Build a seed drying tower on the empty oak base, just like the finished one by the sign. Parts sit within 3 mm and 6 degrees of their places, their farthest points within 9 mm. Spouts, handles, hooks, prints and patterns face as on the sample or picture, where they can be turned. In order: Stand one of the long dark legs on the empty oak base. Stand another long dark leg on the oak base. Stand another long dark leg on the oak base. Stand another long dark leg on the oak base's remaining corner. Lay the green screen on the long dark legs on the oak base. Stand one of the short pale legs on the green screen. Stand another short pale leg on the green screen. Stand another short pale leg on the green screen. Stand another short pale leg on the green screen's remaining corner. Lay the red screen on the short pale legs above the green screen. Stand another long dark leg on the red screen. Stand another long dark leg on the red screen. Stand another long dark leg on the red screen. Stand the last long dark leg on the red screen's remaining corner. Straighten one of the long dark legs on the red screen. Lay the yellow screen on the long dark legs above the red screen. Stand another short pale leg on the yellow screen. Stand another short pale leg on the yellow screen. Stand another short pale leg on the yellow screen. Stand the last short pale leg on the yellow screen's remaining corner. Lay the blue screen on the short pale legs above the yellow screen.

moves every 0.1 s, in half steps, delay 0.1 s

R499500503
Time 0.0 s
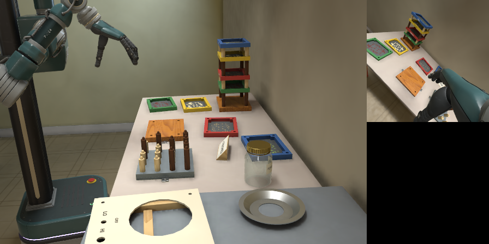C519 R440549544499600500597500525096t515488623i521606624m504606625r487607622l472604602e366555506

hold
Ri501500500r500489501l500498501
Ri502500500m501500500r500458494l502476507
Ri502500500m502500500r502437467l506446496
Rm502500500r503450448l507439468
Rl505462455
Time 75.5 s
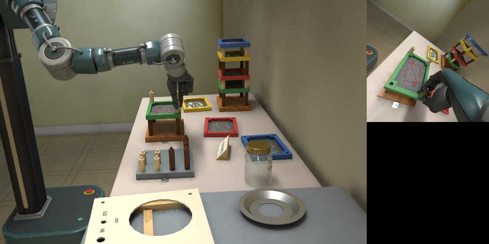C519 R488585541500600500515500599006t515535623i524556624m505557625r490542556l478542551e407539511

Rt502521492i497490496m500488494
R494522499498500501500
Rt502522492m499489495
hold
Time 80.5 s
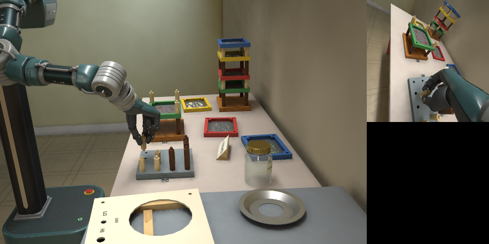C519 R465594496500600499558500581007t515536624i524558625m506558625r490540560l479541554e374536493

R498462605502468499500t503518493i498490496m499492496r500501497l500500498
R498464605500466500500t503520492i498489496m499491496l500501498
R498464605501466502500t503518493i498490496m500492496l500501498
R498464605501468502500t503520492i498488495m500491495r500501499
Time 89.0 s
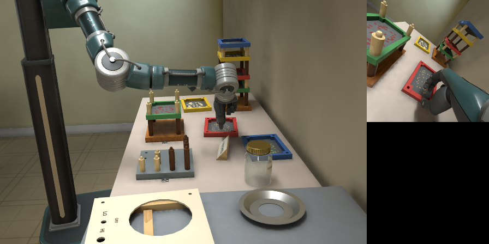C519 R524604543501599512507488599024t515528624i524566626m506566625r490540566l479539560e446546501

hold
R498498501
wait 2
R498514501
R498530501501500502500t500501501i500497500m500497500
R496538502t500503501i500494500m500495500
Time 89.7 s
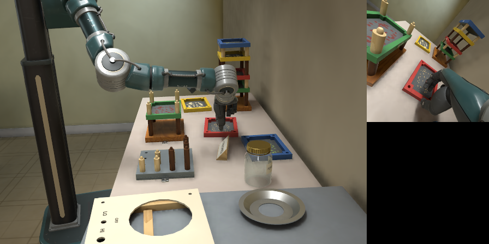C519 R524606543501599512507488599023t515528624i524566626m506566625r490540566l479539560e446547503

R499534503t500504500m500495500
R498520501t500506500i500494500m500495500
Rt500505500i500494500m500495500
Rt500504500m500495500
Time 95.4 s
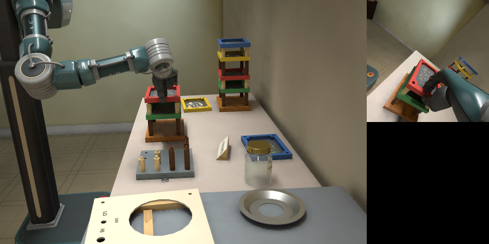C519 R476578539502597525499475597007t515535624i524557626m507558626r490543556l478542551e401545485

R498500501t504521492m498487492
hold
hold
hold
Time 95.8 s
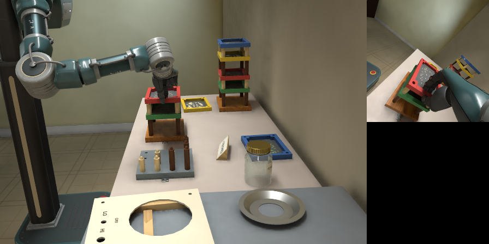C519 R476578539502597523499477597007t515535624i524557626m505558625r490543556l478542551e401545485

R498500501
R498502501t503517494i498490496m501490495
R498504501t501506499i499497499m500497499
Rt500499500i500501500m499500500
Rt500499500i500501500m499501500
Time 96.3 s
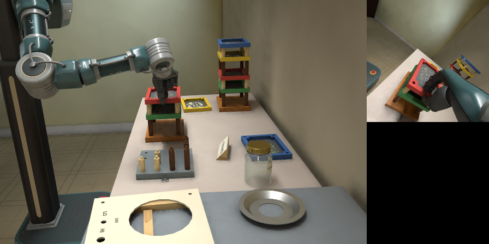C519 R476579539502597523499477597009t514534624i524558626m505558626r490543556l478542551e401545485

Rt500498500i500502500m500502500
R499502503t500498500i500502500
Rt500495500i500507500m500505500r500499502l500499501
Rt501494500m501505500r501497503
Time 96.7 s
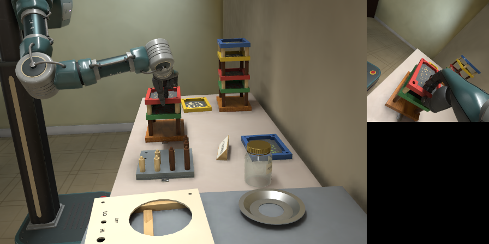C519 R476579539502597524499476597016t514531624i524562626m505562626r490542556l478542551e401545486

R497498502t501496500r500498506l500499504
Rr500499504l501497505
Rm501501500r500500503l501498506
Rr500500502
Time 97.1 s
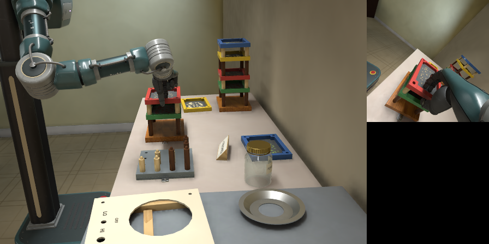C519 R476579539502597524499476597024t515527624i524566626m506566626r490540562l478539556e401545485

R501490497498502501500r500500502l500501503
R503472491498506501500r500500502l501500502
R511472473496514501500r500500502
R517496450492526503500r500500502
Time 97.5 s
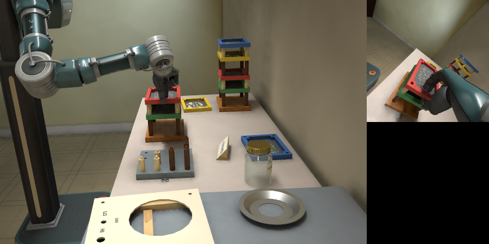C519 R477576537502597522503478597024t515527624i524566626m506566626r490540564l479539560e401543484

R525518433489534505500
R529526424489538505500
R532532421487540506500i499496499
R531528424489540505500i500499499
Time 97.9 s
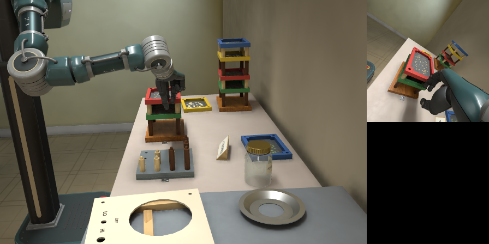C519 R483580522503599515528485595024t515527624i524566626m506566626r490540566l479539560e398541481

R531524427489538505500
R530526425487538506500
R530526425486538504500
R530526425488538503500
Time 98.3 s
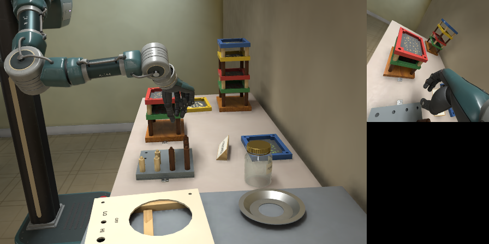C519 R490586506502600506553494585024t515527624i524566625m506566626r490540566l479539560e398540480

R526522435491534504500
R522516450491528504500
R513510470494518502500
R504504488
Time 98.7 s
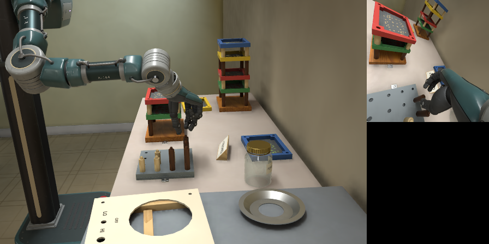C519 R495590495500600500568500573024t515527624i524566625m506566626r490540566l479539560e399539479

hold
hold
hold
R498498501
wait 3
R498514501
R498532501t500503500i500498500m500496499
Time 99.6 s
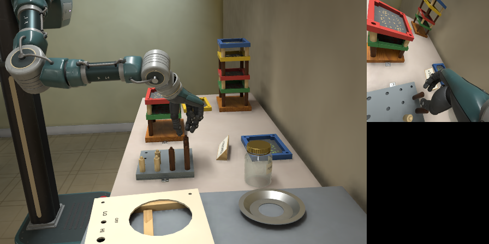C519 R495590495500600500569500573024t515527624i524566625m506566626r490540566l479539560e399539480

R498542501t500505500i500496500m500494499
R498536501t500505500
R498522501t500505500i500496500m500495500
Rt500504500i500496500m500496500
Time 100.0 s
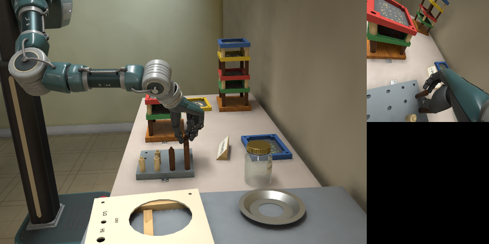C519 R495598495500600500569500573015t515532624i524562625m506560625r490540566l479539560e400542482

Rt500504500i500496500m500496500
Ri500495500
R498496501t500505498i499498499
R498490501t501515495i498494498m500495497r500501498l500500498
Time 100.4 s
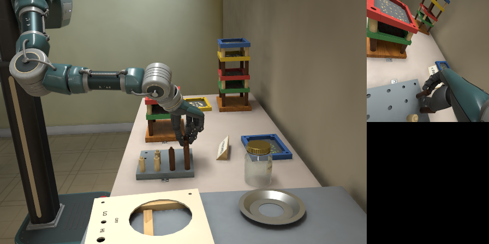C519 R495598495500600500569500573009t515534625i524559626m506557625r490540566l479539560e400542482

R498468501t503524490i498490496m499490495r500500497
R497442502t503524490i498488495m499490494r500500497l501500497
R499410503i498487495m499489495r500500497
R499390506i497485494m500492496r500500497l501501497
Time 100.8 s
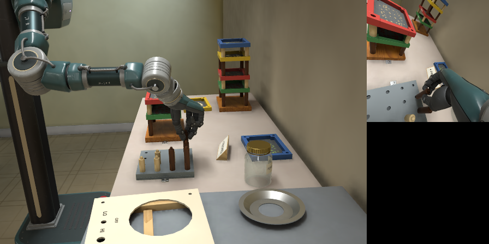C519 R495591495500600500569500573003t516539623i525561626m505553623r490540563l479539557e399538479

R498380518498496501500t502520492i496483494m500495498r500500497
R494388538498492501500i495482493m500499500r500500497l500500498
R490414569500486500500i495481493r500501497l500500498
R489442596502480499500
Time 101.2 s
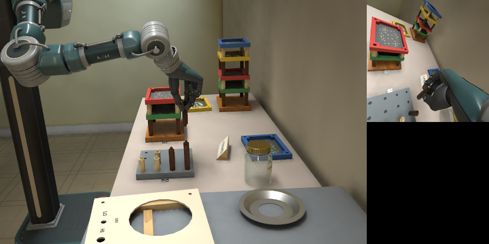C519 R494569499500600499566501575000t515540623i524562626m505549622r490540559l479539554e401532474

R488470613501476502500
R488484620501474502500i496479491m501499500r499501498l500501498
R487492621500474500500
R485492623502474499500i497482493m501500500e540530538
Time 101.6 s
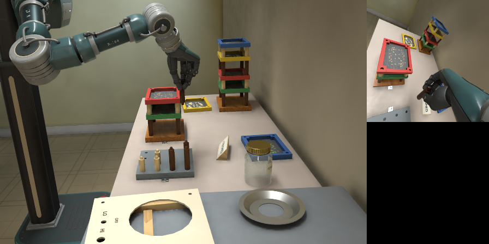C519 R492563521500600499553501585000t515540623i524562626m505549622r490541557l479540552e407534478

R487492621500474500500m500502501r500502499l500501499
R488492623500474500500
R488492623500474500500t501517493i496481493
R487492621503474501500i496479492
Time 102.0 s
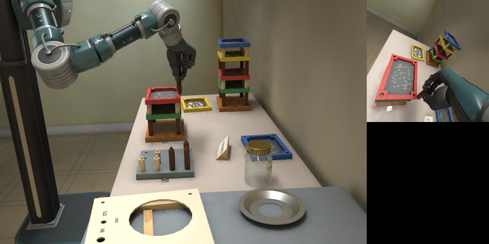C519 R490561545500600499537501593001t515541623i525563626m505550622r490543555l478541551e417540487

R487492621503474501500
R486492617502474499500
R487494597500478500500
R491496570500484500500
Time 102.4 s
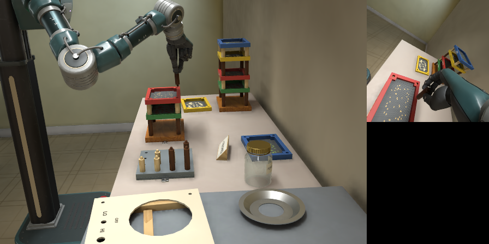C519 R487560569500600500520500598000t514540623i526561626m505551623r490543555l478541551e428543499

R494498538t504516494i495482493m501500501
Rm501501501
Rt504515494i495483493
Rt503515494m500502501
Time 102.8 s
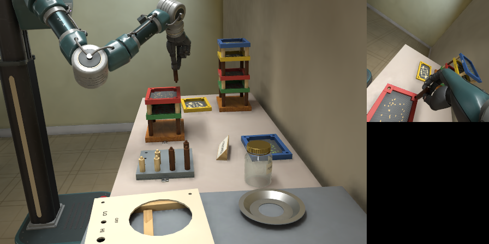C519 R486559575500600499515501599001t515540623i526561626m506550623r490543555l478541551e430543502

Rt503513495i495484494m500503502
hold
Rm501504502
Ri497483494
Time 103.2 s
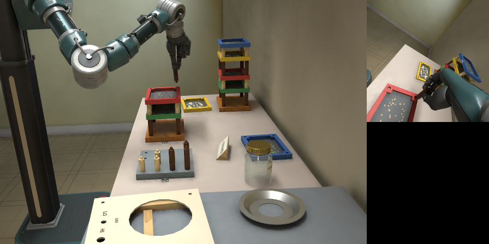C519 R486559575500600500515500599001t515540623i524563626m505550623r490543555l478541551e430543502

hold
R498504504e497506507
R497514507
R497522507
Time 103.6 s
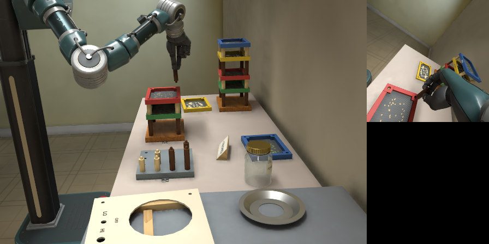C519 R486560576500600500515500599001t516540623i525562626m506551623r490543555l478541551e429544503

R498522504
R498514501
R498510501
R497508499
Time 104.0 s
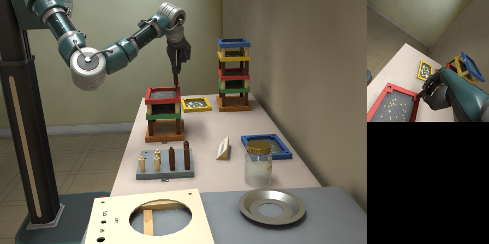C519 R486564576500600500515500599001t516540623i525562626m506551623r490543555l478541551e428545503

R496508498
R497512495
R498520497
R496520498
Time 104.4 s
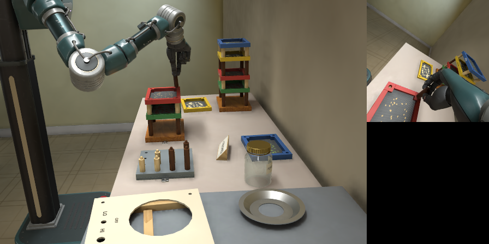C519 R486566575500600500515500599001t516540623i525562626m506551623r490543555l478541551e427546502

hold
Rt502514495i495481492m501504503
R497516499i495479492
Rt503515494i496481493
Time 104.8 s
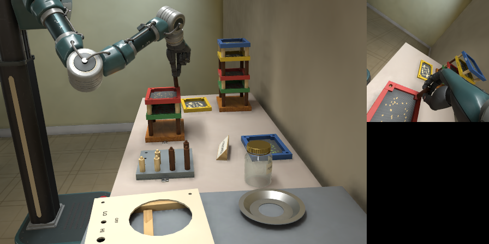C519 R486566575501600501515499599001t515540623i524562626m506550623r490543555l478541551e427546502

Rt503516494
hold
hold
R497516499t503514494i496482493
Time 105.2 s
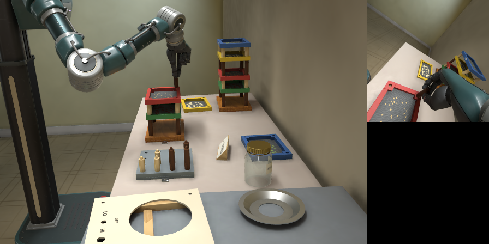C519 R487566575501600501515499599001t515540623i525562626m506550623r490543555l478541551e427546502

R499516498
hold
Ri495481493
Rt503517494i494479491m500504502
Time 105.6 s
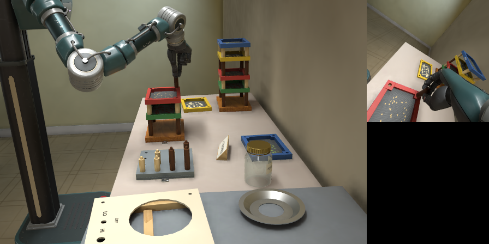C519 R487566575501600501515499599001t515540623i525561625m506550623r490543555l478541551e427546502

hold
Rt503518493i495481492
Rt504518493
hold
Rt504517493
hold
R496512501
R494506502
R493502504t502509497i498490497m500502501
R493500504t500499500i500499500m500499500
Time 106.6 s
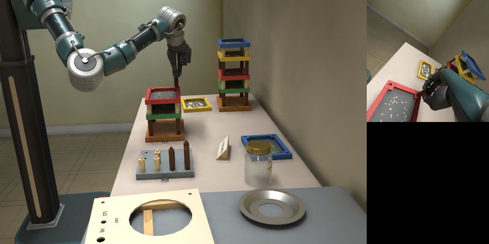C519 R487566575500600500515499599001t515540623i525562625m506550623r490543555l478541551e427546502

Ri500501500m500501500
Rt500498500i499501500m500502500
R497498502t500498500i499502500m500504501
R497494502t500497500i500502500m500505501
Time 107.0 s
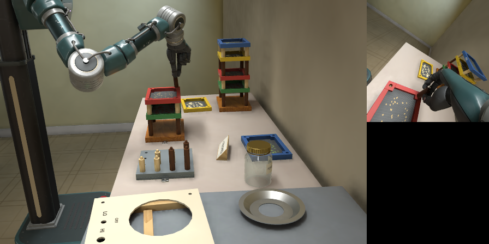C519 R486566575500600500515500599005t515537623i525564626m505550622r490543555l478541551e427546502

R498480501t500492500i499506499m500515502r500498504l500499503
R498456501t500492501i499505500m501514502
R500444486500504500500i499502500r500498507l501498506
R502452456500508500500i500497500m501503501l501499503
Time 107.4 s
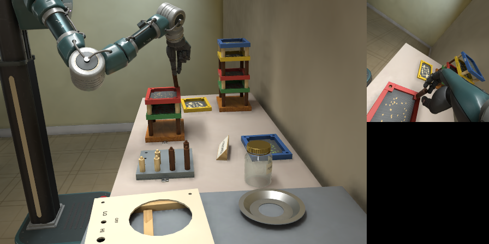C519 R486560575500600500515500599022t515530624i524570626m506565625r490541559l478540554e429544501

R506480422500514500500t500498500r500500502l500500503
R506514400500520500500r500500502l500500502
R508538392500522500500r500500502l501499502
R507546390500522500500l501499502e433494449
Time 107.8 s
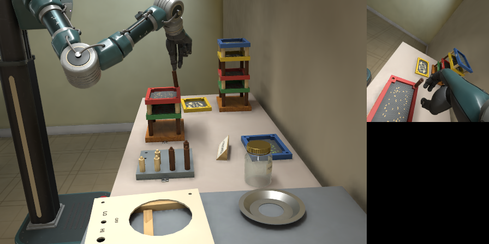C519 R488559559500600500526500597024t515528624i524566625m507566625r490541563l478539558e421541490

R509546391499520498500r500500502e437494455
R508546392499520498500
R509546391499522498500
R508544392500522500500
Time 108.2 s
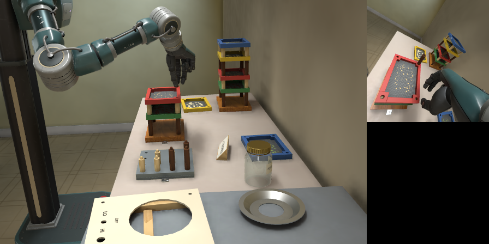C519 R490568537500600500539500592024t514527624i524566625m507566625r490541566l479539559e409539482

R508544392498522501500
R508544392498520501500
R508546392499520498500
R508546392499522498500
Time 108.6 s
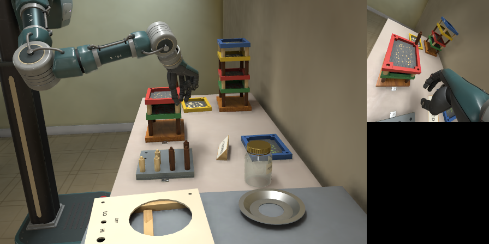C519 R492577515500600500552500585024t514527624i524566625m507566625r490541566l479539559e402536478

R508544392499522498500
R509544394498522501500
R508540406500518500500
R505530427500514500500
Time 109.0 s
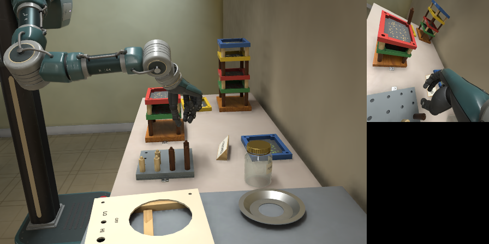C519 R494587493500600500565500576024t514527624i524566625m507566625r490541566l479539559e400536477

R501518454499510498500
R500506481
hold
R499498503
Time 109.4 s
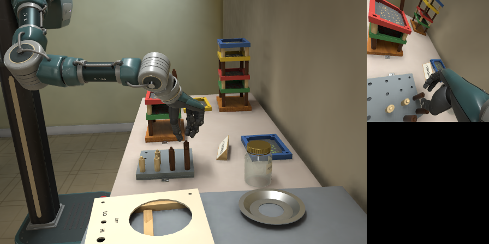C519 R495590485500600501569499572024t514527624i524566625m507566625r490541566l479539559e400536477

hold
hold
hold
R498514501
R498530501t501502500i500497500m500497500
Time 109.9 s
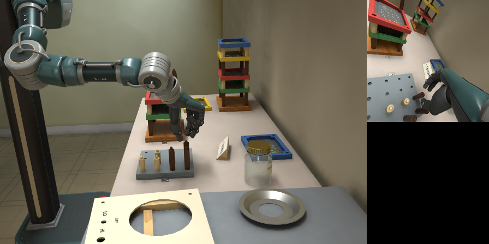C519 R495591485500600500569500573024t514527624i524566625m507566625r490541566l479539559e400536477

R498542501t501504500i500495500m500495500
R498536501i500494500m500494500
R498522501t500503501i500494500m500494500
Rt500503501i500494500m500494500
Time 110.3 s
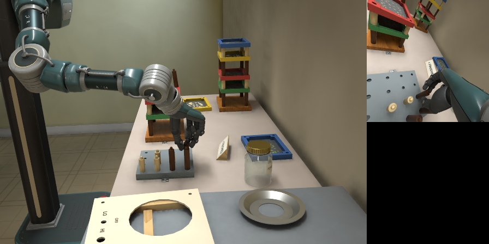C519 R495598485500600500569500573014t515531624i524560626m507560626r490541566l479539559e401539480

Rt500504500
R497498502
Rt501511496i498495498m499496497r500500499
R498492501t502519493i498491496m499491495r500500497l500501498
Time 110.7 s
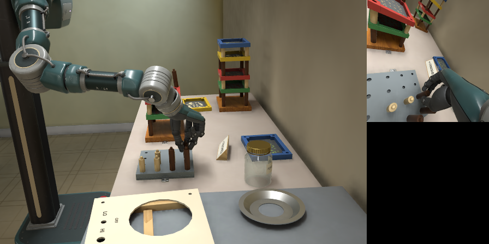C519 R495598485500600500569500573009t515533625i524557626m506557626r490541566l479539559e401539480

R498468501t502525490i497488495m499489494l501500497
R497442502i497487495m499489495r500500497l501500497
R494412509500498500500r500500497l501501497
R491398523500496500500m500488494r500500497l501500498
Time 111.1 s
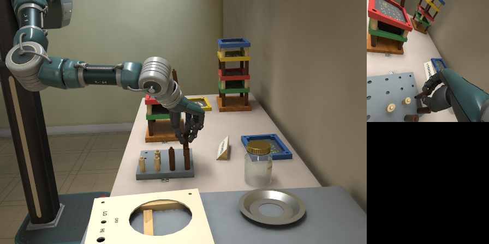C519 R495589485500600500569500573006t515535624i524557626m505555625r490540562l479539556e400535476

R486398548500492500500i497486494r500500497l500500498
R474418573500486500500m500489494r500500497l500500498
R466440594500482500500
R461460605500480500500
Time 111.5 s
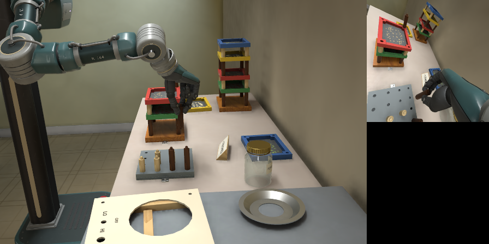C519 R490572497501600500562500578006t515535624i523557626m506555625r490540558l479540553e396531472

R460472610500478500500r500501498l500501499
R458476611501478502500
R461474612501478502500t501516495i498489496m500493497l500501499
R461474612500478500500r499501499l500501499
